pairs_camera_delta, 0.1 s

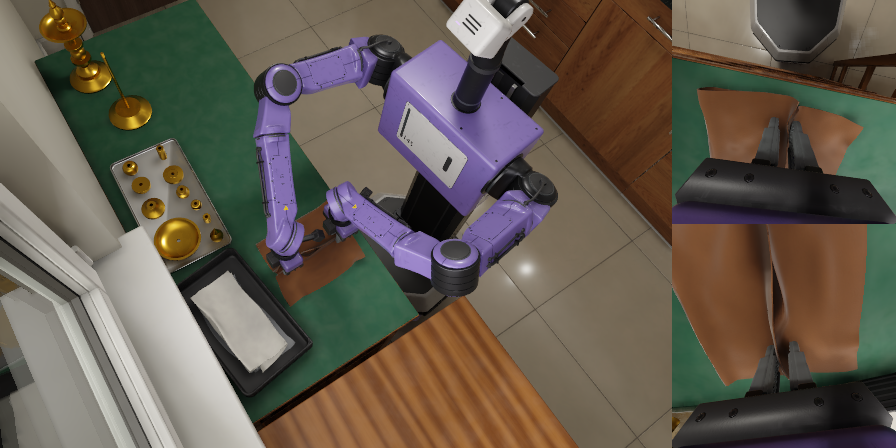R -133 109 1392, -8 40 91, 55 78 -29, 18. L 6 27 1438, -7 39 92, 55 78 -29, 17. Base. Camera 1335, 7 -41 -91

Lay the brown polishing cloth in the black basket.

R: position x=-3 y=-1 z=+6 rotation rx=+0.3 ry=+0.4 rz=-0.2 grip=-5 | L: position x=-3 y=-1 z=+4 rotation rx=-0.1 ry=-0.1 rz=+0.2 grip=-4 | base forward=+0 left=+0 turn_left=+0.0
